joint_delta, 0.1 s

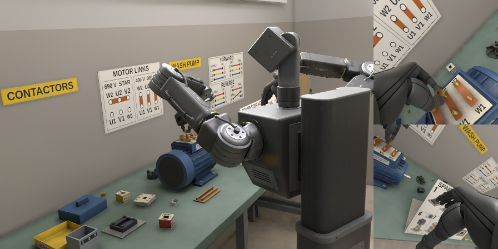R joints 170 74 -133 134 -84 81 -124, 382 -266 302, 0 0 -100, 100 0 0, 81, tips 13 -10 103, 18 89 104, 3 90 105, -11 90 102, -24 88 86. L joints 124 10 -120 86 87 -69 90, 593 19 213, 0 0 -100, -96 -28 0, 5, tips 13 -27 104, 13 -52 105, 6 -37 53, -8 -34 48, -18 -34 44. Torso joints 641. Base. Camera -687 822 599, 82 -52 -23, -55 -84 -7

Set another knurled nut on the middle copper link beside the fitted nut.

L496499498501495503505495t502487496i502513496m500500500r500500500l500500500 B500500500
